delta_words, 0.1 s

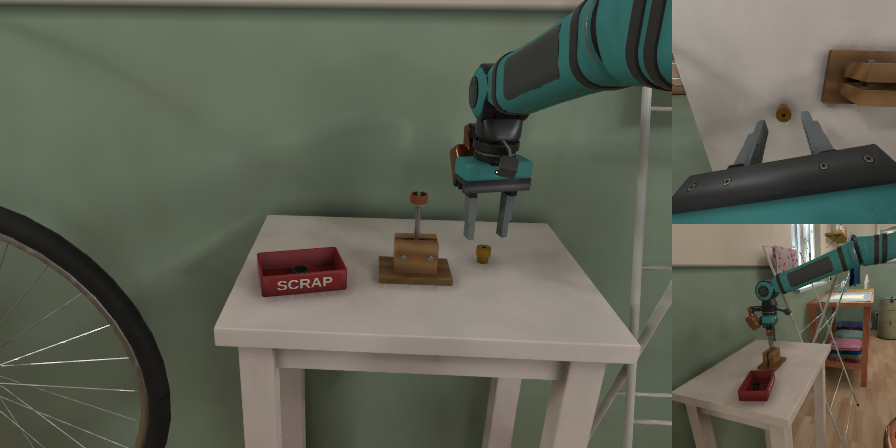R 250 356 848, 0 100 0, -98 0 -19, 47. Camera 1214, 0 38 93, 100 -1 0

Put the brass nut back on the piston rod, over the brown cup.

R down 8
